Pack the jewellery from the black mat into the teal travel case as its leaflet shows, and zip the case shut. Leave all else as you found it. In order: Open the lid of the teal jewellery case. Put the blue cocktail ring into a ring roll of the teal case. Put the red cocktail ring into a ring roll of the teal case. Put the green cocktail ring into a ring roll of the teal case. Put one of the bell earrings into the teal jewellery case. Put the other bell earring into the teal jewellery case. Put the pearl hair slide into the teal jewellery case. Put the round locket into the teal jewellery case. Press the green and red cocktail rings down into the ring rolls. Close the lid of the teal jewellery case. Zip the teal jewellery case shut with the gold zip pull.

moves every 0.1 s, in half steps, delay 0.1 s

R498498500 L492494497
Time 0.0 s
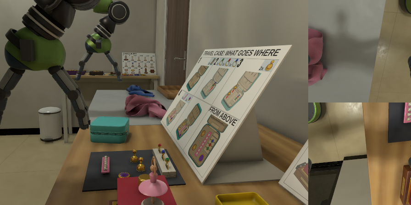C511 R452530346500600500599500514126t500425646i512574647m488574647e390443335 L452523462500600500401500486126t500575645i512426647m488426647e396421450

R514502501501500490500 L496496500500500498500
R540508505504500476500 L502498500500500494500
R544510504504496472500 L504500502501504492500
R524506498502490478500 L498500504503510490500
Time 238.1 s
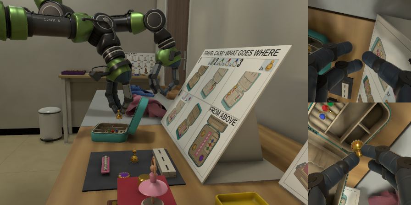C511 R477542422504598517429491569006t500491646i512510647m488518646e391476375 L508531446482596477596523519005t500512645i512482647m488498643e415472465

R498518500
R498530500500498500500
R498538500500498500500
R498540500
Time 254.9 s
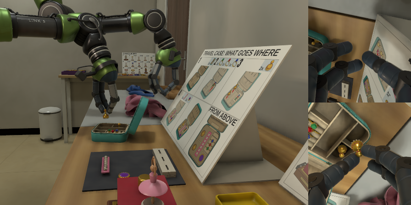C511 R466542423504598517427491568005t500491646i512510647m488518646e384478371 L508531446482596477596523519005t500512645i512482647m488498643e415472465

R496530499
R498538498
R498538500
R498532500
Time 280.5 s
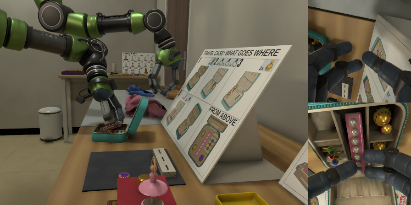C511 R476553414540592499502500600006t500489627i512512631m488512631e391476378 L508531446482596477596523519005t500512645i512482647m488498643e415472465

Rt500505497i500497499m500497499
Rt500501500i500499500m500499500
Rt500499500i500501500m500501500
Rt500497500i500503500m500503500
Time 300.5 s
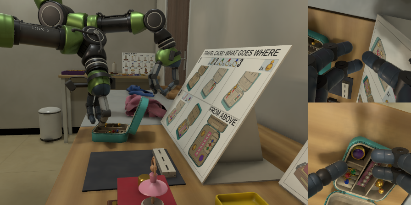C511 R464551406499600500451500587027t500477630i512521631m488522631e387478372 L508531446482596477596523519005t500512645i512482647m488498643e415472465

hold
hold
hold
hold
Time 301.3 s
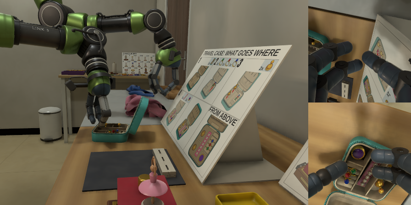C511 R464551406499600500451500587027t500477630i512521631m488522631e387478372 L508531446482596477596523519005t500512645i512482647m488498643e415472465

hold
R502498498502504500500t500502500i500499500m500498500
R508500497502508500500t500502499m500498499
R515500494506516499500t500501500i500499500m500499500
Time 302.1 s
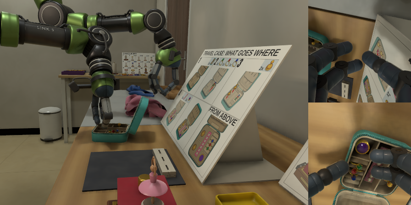C511 R468551405499600505463495593024t500479630i512520630m488520631e391477373 L508531446482596477596523519005t500512645i512482647m488498643e415472465

R507504495
R504500497502506500500
R500498500500502500500
hold
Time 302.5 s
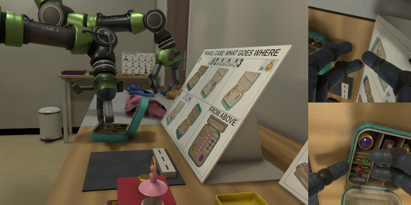C511 R469552404500600507469493595023t500479630i512520630m488520631e392476373 L508531446482596477596523519005t500512645i512482647m488498643e415472465

hold
hold
hold
hold
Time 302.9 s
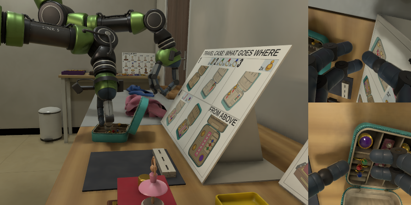C511 R469552404500600507469494595023t500479630i512520630m488520631e392476373 L508531446482596477596523519005t500512645i512482647m488498643e415472465

hold
hold
hold
hold
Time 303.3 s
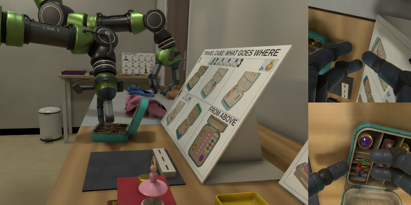C511 R469552404500600507469494595023t500479630i512520630m488520631e392476373 L508531446482596477596523519005t500512645i512482647m488498643e415472465

hold
hold
hold
hold
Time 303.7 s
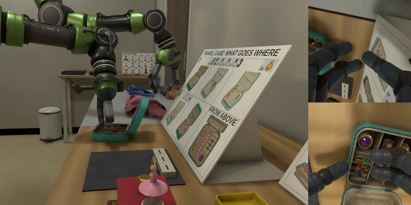C511 R469552404500600507469494595023t500479630i512520630m488520631e392476373 L508531446482596477596523519005t500512645i512482647m488498643e415472465

hold
hold
hold
hold
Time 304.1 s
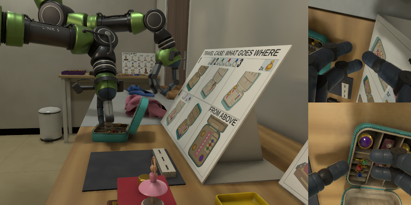C511 R469552404500600507469494595023t500479630i512520630m488520631e392476373 L508531446482596477596523519005t500512645i512482647m488498643e415472465

hold
hold
hold
hold
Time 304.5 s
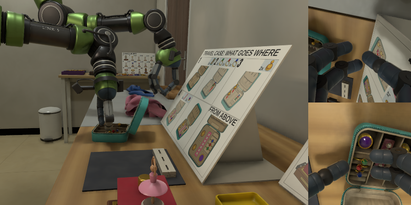C511 R469552404500600507469494595023t500479630i512520630m488520631e392476373 L508531446482596477596523519005t500512645i512482647m488498643e415472465

hold
hold
hold
hold
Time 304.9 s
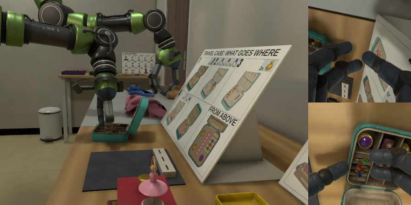C511 R469552404500600507469494595023t500479630i512520630m488520631e392476373 L508531446482596477596523519005t500512645i512482647m488498643e415472465

hold
hold
hold
hold
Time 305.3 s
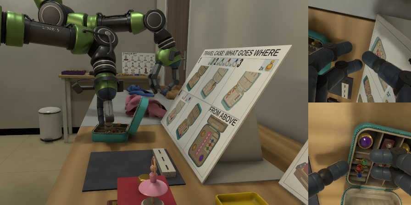C511 R469552404500600507469494595023t500479630i512520630m488520631e392476373 L508531446482596477596523519005t500512645i512482647m488498643e415472465

hold
hold
hold
hold
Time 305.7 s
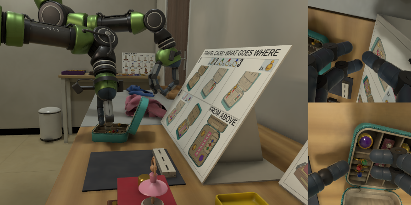C511 R469552404500600507469494595023t500479630i512520630m488520631e392476373 L508531446482596477596523519005t500512645i512482647m488498643e415472465

hold
hold
hold
hold
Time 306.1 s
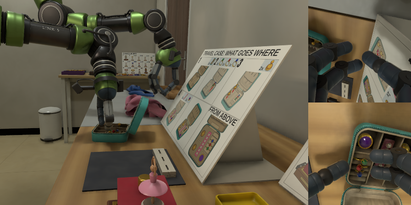C511 R469552404500600507469494595023t500479630i512520630m488520631e392476373 L508531446482596477596523519005t500512645i512482647m488498643e415472465

hold
hold
R500502498
R500506498
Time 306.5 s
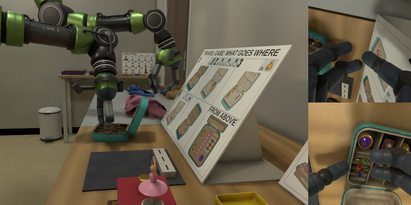C511 R469552404500600507469494595023t500479630i512520630m488520631e392476373 L508531446482596477596523519005t500512645i512482647m488498643e415472465

R499512496
R499516496
R499516496
R500512498
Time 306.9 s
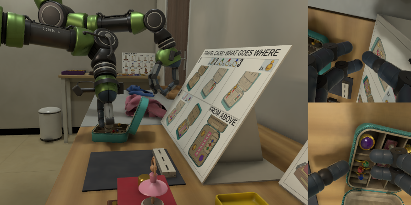C511 R470554404500600507469494595023t500479630i512520630m488520631e393476373 L508531446482596477596523519005t500512645i512482647m488498643e415472465

R498508498
R498504500
R498502500
hold
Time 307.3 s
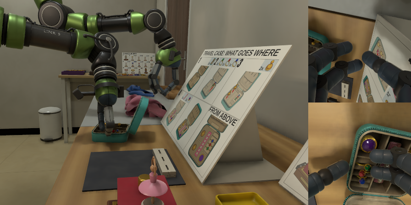C511 R470556404500600507469494595023t500479630i512520630m488520631e393476374 L508531446482596477596523519005t500512645i512482647m488498643e415472465

hold
hold
hold
hold
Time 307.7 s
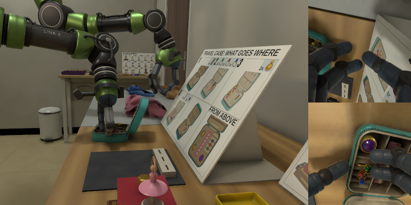C511 R470556404500600507469494595023t500479630i512520630m488520631e393476374 L508531446482596477596523519005t500512645i512482647m488498643e415472465

hold
hold
hold
hold
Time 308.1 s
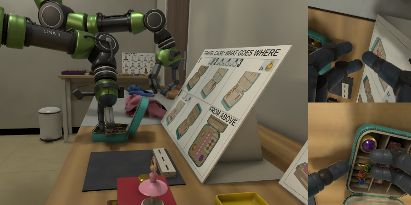C511 R470556404500600507469494595023t500479630i512520630m488520631e393476374 L508531446482596477596523519005t500512645i512482647m488498643e415472465

hold
hold
hold
hold
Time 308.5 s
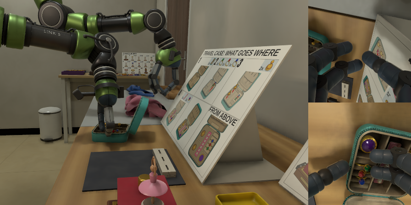C511 R470556404500600507469494595023t500479630i512520630m488520631e393476374 L508531446482596477596523519005t500512645i512482647m488498643e415472465

R498498498502500500500t500502500i500499500m500498500
R497498496504498499500t500505500i500495500m500495500
R497498496506494499500t500505500m500495500
R499498494510492499500t500505500i500495500m500500499
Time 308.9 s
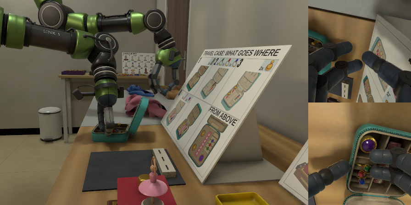C511 R470556404500600508469492595019t500482630i512518630m488518631e392476373 L508531446482596477596523519005t500512645i512482647m488498643e415472465

R499498494512490498500t500501499i500501500m500499499
R499498494512490498500t500502498i500500499m500497498
R499498494512490498500t500502498i500500499m500496499
R497498494512490498500t500503499i500498499
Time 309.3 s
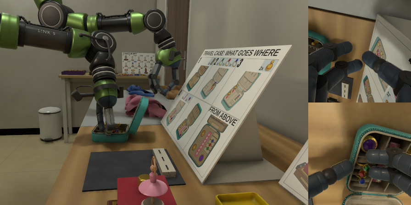C511 R470556403500599514464487592015t500484629i512516630m488517630e390477371 L508531446482596477596523519005t500512645i512482647m488498643e415472465

Rt500502499
Rt500503499i500498499m500498499
Ri500497499m500497499
Rt500502499
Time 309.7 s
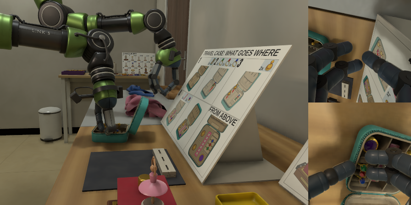C511 R470556403500598519460483590009t500487627i512514629m488514629e388478369 L508531446482596477596523519005t500512645i512482647m488498643e415472465

Ri500498500
Rt500502499m500498500
Rt500502500i500499500
Ri500499500
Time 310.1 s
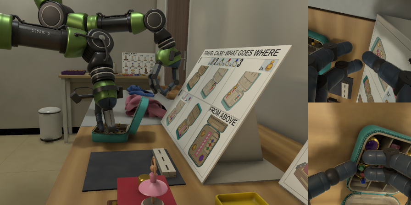C511 R470556403500598519460483590006t500488627i512512629m488512629e388478369 L508531446482596477596523519005t500512645i512482647m488498643e415472465

Rt500497503i500501502m500501502
Rt500496503m500502502
hold
Rt500499501m500501501
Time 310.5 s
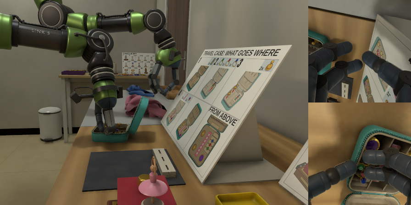C511 R470556403500598519460483590008t500487629i512512630m488513631e388478369 L508531446482596477596523519005t500512645i512482647m488498643e415472465

hold
hold
hold
Ri500501501
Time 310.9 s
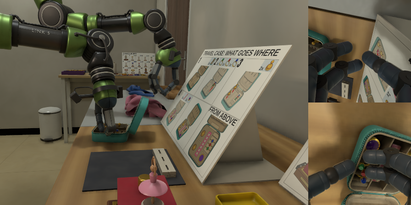C511 R470556403500598519460483590009t500486630i512512630m488513631e388478369 L508531446482596477596523519005t500512645i512482647m488498643e415472465

hold
hold
hold
hold
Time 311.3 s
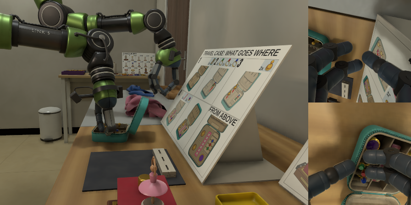C511 R470555403500598519460483590009t500486630i512512630m488513631e388478369 L508531446482596477596523519005t500512645i512482647m488498643e415472465

hold
Ri500501501m500499499
hold
hold
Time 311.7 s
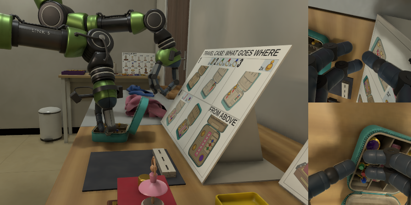C511 R470555403500598519460483590009t500486630i512513630m488513631e388478369 L508531446482596477596523519005t500512645i512482647m488498643e415472465

hold
hold
hold
hold
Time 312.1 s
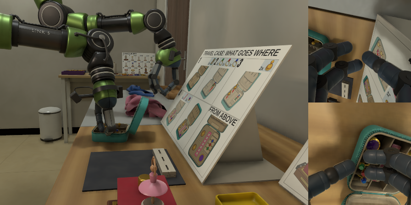C511 R470555403500598519460483590009t500486630i512513630m488513630e388478369 L508531446482596477596523519005t500512645i512482647m488498643e415472465

hold
hold
R498498500t500495499i500507501m500505500 L484502498498500498500
R498496500i500508501 L467508496496500497500
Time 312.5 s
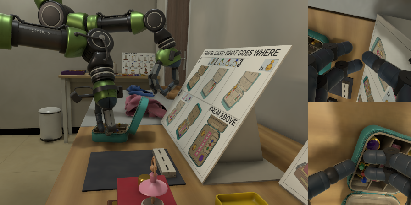C511 R470555403500598519460483590009t500486630i512513630m488513630e388478369 L508531446482596477596523519005t500512645i512482647m488498643e415472465

R500492502498504500500t500495500i500509501m500505500 L437518496491498491500
R501486506496510501500i500502499 L412526493486498488500
R506484511492522501500i500499499 L388534493482498484500
R508486515488534504500 L378538490478498483500
